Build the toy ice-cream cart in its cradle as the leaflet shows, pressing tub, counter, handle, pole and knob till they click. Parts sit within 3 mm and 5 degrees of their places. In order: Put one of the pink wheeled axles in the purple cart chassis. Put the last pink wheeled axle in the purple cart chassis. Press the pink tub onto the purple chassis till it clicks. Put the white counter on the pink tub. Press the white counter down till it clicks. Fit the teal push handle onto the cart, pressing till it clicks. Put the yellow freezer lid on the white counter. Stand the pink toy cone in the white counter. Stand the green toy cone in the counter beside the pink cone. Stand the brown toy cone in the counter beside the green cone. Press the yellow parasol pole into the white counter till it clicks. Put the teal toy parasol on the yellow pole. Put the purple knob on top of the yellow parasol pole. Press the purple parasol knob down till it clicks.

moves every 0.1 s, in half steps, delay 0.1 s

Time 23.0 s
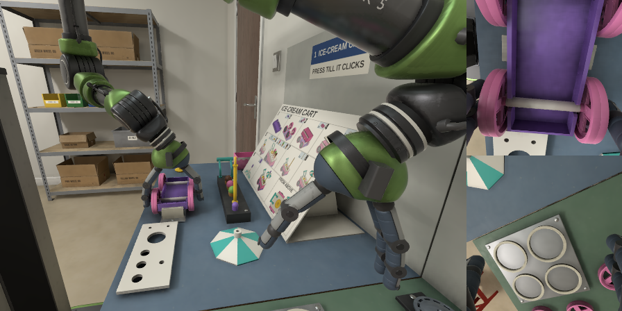C517 R531549303483598502597517483126t500425646i512574647m488574647e484452306 L463569375500600500599500517118t500568645i512433646m488433646e383489428

L499452502
L499430502
L503424510500498500500
L517434533500486500500
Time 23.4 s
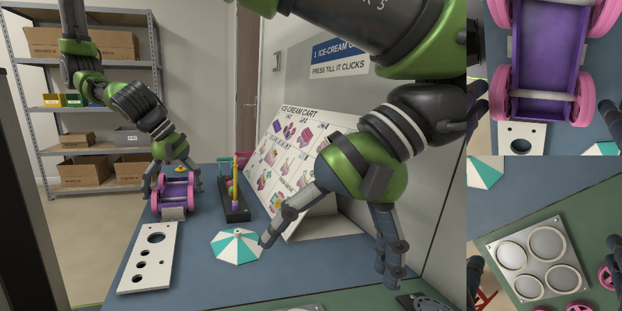C517 R531549303483598502597518483126t500425646i512574647m488574647e484452306 L463562376500600500599500517118t500568645i512433646m488433646e382488429

L535452559497474501500
L548466586496462500500
L554474603496458499500
L554478614497456497500
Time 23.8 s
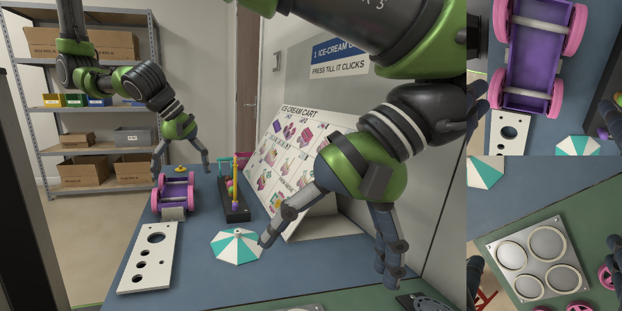C517 R530549303483598502597517483126t500425646i512574647m488574647e484452306 L469552385500600498595501530118t500568645i512433646m488433646e380488428

L553480616499456497500
L556482619496454499500
L560484621496450499500
L565490625496448499500
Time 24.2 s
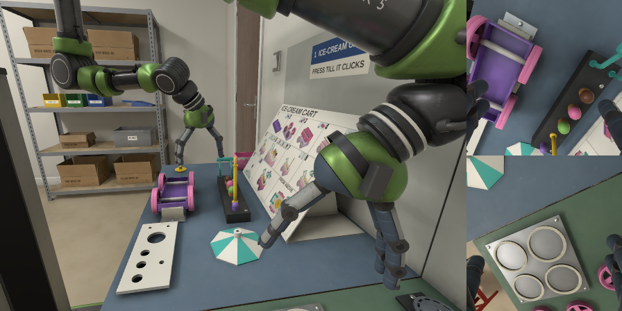C517 R531549303483598502597517483126t500425646i512574647m488574647e484452306 L479548405501600496583501555118t500568645i512433646m488433646e381489425

L568494626496446499500
L571498629494444498500
L571502631494444498500
L568506632495446496500
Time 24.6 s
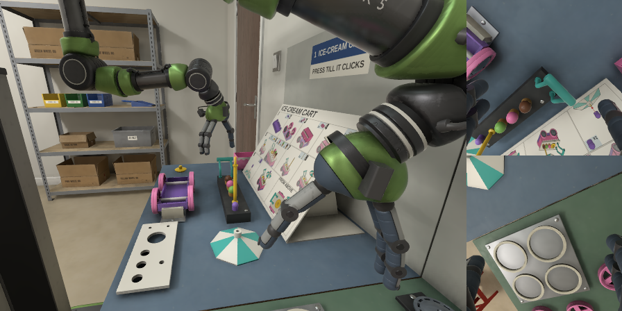C517 R531549303483598502597517483126t500425646i512574647m488574647e484452306 L492547428504600492560504580118t500568645i512433647m488433646e392489421

L564510633497446497500
L562512632497448497500
L561512629496450494500
L561512619496452494500
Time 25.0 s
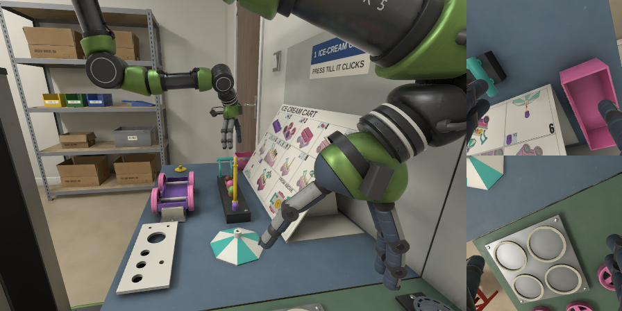C517 R531549303483598502597517483126t500425646i512574647m488574647e484452306 L504548451508599490530507595118t500568645i512433647m488433646e409487425

L558512603498454493500
L559512575498456493500
L556512548498460493500
L548512519498468495500
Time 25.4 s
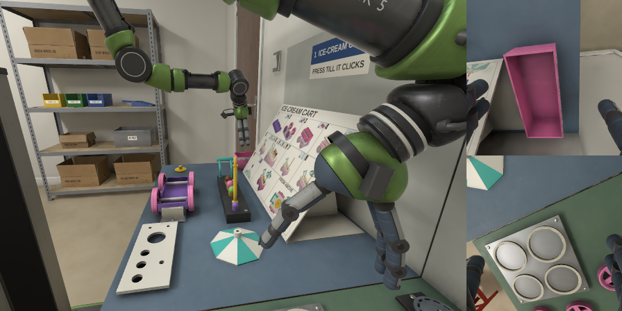C517 R531549303483598502597517483126t500425646i512574647m488574647e483452306 L515551471515599491502509600118t500568645i512433647m488433646e425482432

L536514501499478497500
L522514494499486497500
L511512494
hold
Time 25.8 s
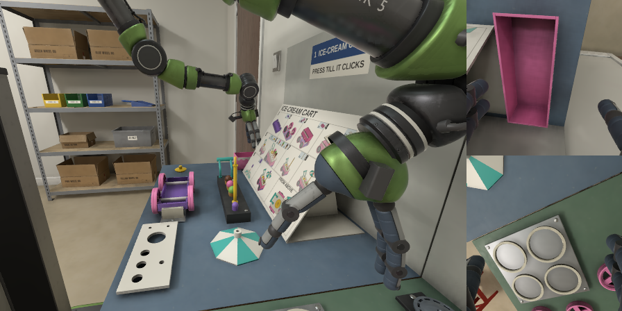C517 R531549303483598502597518483126t500425646i512574647m488574647e483452306 L523554473518598492486510598118t500568645i512433647m488433646e435477435

hold
hold
Lt500495500i500504500m500505500
Lt500488500i500512500m500513500
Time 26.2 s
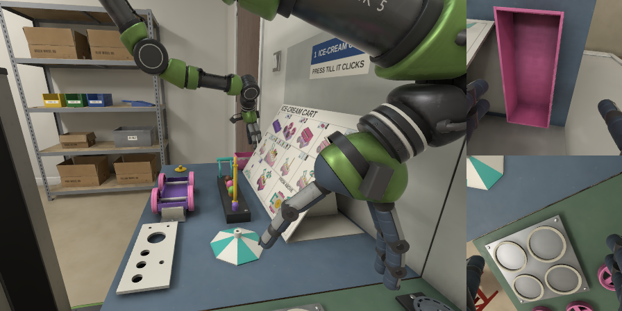C517 R531549303483598502597518483126t500425646i512574647m488574647e483452306 L524555472519598493485510598118t500568645i512433647m488433646e435476435

Lt500488500i500512500m500513500
Lt500495500i500502500m500501500
Lt500494501i500504501m500504501
Lt500497500i500504500m500504500
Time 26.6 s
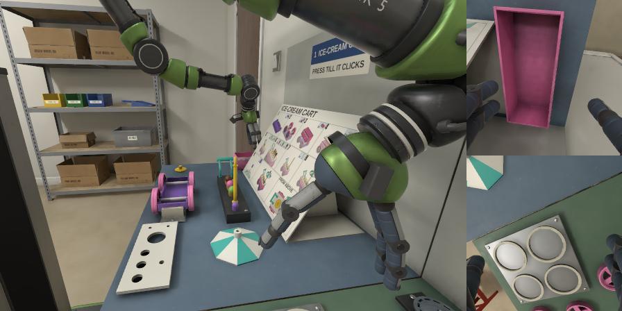C517 R531549303483598502597518483126t500425646i512574647m488574647e483452306 L524555472519598493485510598097t500557646i512442647m488443647e435477435

Lt500495500i500504500m500505500
Lt500489500i500508500m500509500
L497500497t500499500i500501500m500502500
L498506482t500503500m500499500
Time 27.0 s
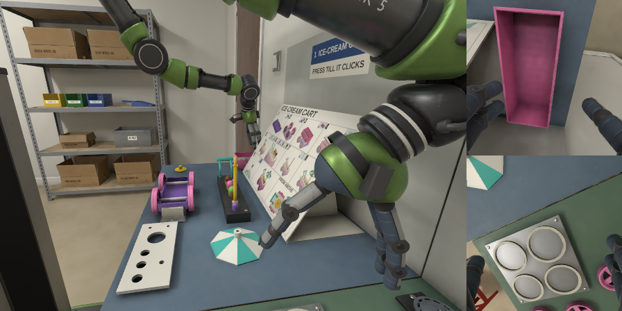C517 R531549303483598502597518483126t500425646i512574647m488574647e483452306 L524555472519598493485510598081t500548646i512449647m488451647e435477435

L503514467i500498500
L503534465
L502550473
L500552485
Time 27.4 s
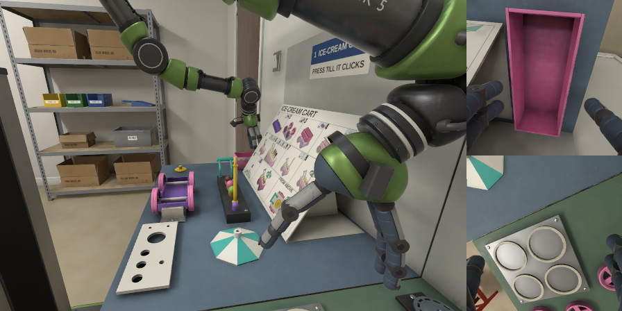C517 R531549303483598502597517483126t500425646i512574647m488574647e483452306 L525559467519598493485510598088t500553646i512448647m488449647e436476434

L499542491
L498528495
L499516497
L496508499
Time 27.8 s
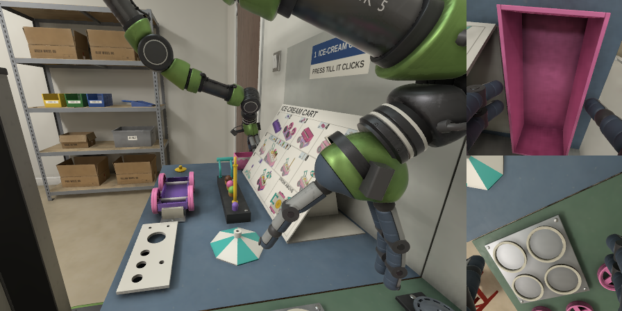C517 R531549303483598502597518483126t500425646i512574647m488574647e483452306 L525567466519598493485510598088t500553646i512448647m488448647e440474434

L496502499
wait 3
Lt500497500i500503500m500504500
Lt500489500i500511500m500512500
Lm500512500
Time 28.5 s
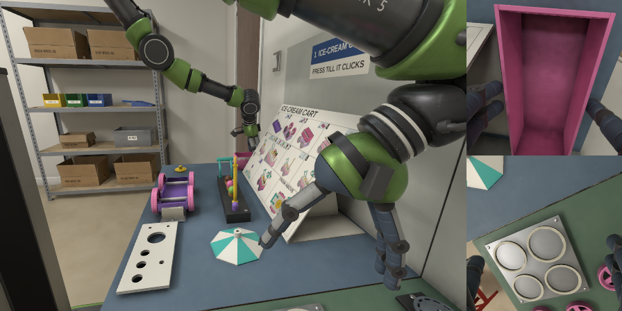C517 R531549303483598502597518483126t500425646i512574647m488574647e483452306 L525568466519598493485510598087t500553646i512448647m488449647e441474434

Lt500489500i500511500m500511500
Lt500501500i500504500m500500499
Lt500493499i500505499m500505499
Lt500476495i500517497m500518497
Lt500460488i500528494m500530494
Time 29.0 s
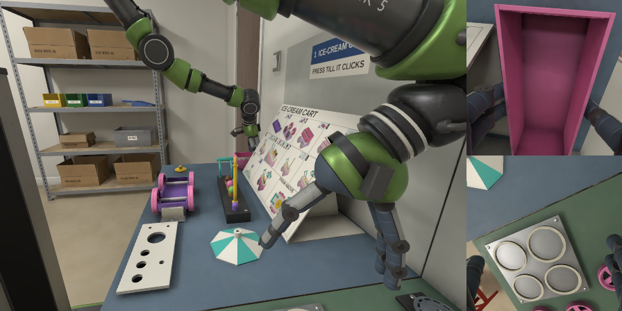C517 R531549303483598502597518483126t500425646i512574647m488574647e483452306 L525568466519598493485510598069t500545646i512458647m488458646e441474434

L497494501t500458485i500533492m500534492
L494480504t500457485i500536491m500537491
L489464511
L473456524501502503500t500458486
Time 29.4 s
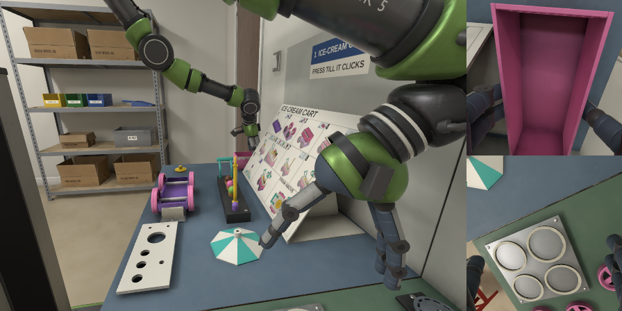C517 R531549303483598502597518483126t500425646i512574647m488574647e483452306 L525567466519598493485510598065t500541645i512458646m488458646e440474434

L458456535501506503500
L446462532501510503500
L442464522502512501500
L439464508502514501500
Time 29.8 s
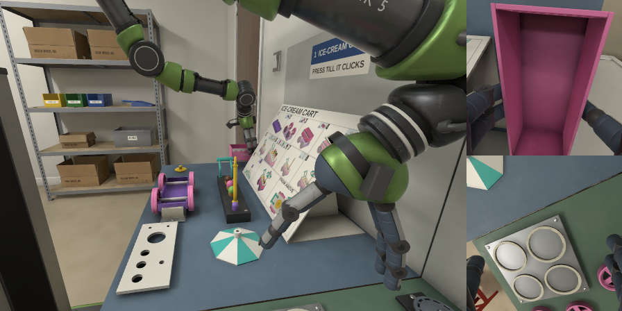C517 R531549303483598502597518483126t500425646i512574647m488574647e483452306 L519559471517598492488510599065t500541645i512459646m488459646e431479434

L439464495500516500500
L439462485500518500500
L438462478501520498500
L438460467499524497500
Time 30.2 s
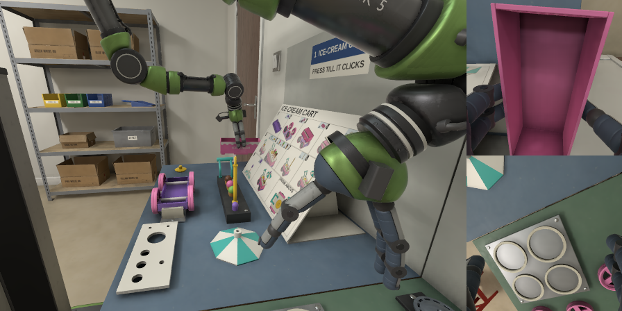C517 R531549303483598502597518483126t500425646i512574647m488574647e483452306 L508553471516598491497509600065t500541645i512459646m488459646e418485431

L437458458499528497500
L436456444498532499500
L435456431498538499500
L433456413498544499500
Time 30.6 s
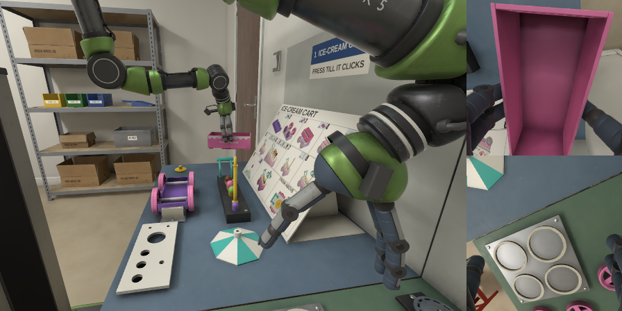C517 R531549303483598502597518483126t500425646i512574647m488574647e484452306 L497545464516598489514509599065t500541645i512459646m488459646e403488426

L434460396498552499500
L435468382498560499500
L439480372498566499500
L440494369500568500500
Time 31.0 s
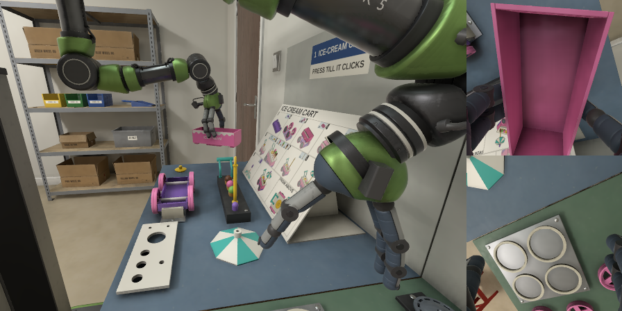C517 R531549303483598502597518483126t500425646i512574647m488574647e484452306 L485538446512598484544510589065t500541645i512459646m488459646e386489421

L443504368499566502500
L443512368499566502500
L443514368497564501500
L443518372497560501500
